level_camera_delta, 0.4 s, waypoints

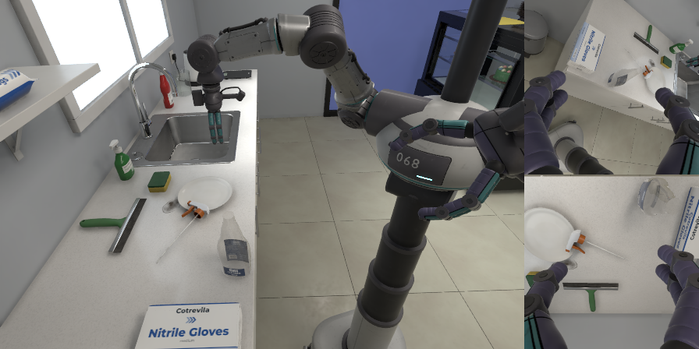R -116 316 606, 0 100 0, 9 0 -100, 63, tips 0 -38 96, 8 37 97, -8 37 97. L 141 177 228, -76 62 19, -18 -48 86, 63, tips 0 38 96, 8 -37 97, -8 -37 97. Camera 698, -3 59 81, 100 5 0

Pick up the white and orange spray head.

R475516528500580500476t500510500i500486500m500486500 L500500500500500500482t500491500i500511500m500511500
